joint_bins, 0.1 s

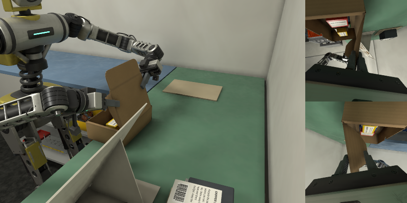R joints 37 39 -35 99 100 -62 -74, 478 -72 162, 16 89 -43, -94 0 -34, 45. L joints 52 51 -55 93 122 -54 -87, 494 112 169, 14 -89 -43, 94 -1 35, 7. Torso joints 458. Base. Camera 920 -622 511, -41 80 -44, 89 46 0

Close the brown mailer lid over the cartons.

115 133 129 139 125 144 109 103 114 134 133 141 126 143 109 0 128 128 128 128
